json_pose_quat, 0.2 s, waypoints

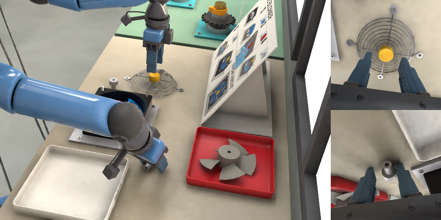R 458 -182 18, 29 44 -85, -83 55 1, 40. L 453 186 74, 0 0 -100, 29 96 0, 50. Base. Camera 435 -988 746, 4 81 -58, 100 -1 6
{"right": {"position": [0.458, -0.182, 0.018], "rotation": [0.240, -0.455, 0.847, 0.132], "gripper": 0.040}, "left": {"position": [0.453, 0.186, 0.074], "rotation": [0.001, 0.147, 0.989, 0.000], "gripper": 0.050}, "base": [0.000, 0.000, 0.000]}

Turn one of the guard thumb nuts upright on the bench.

{}
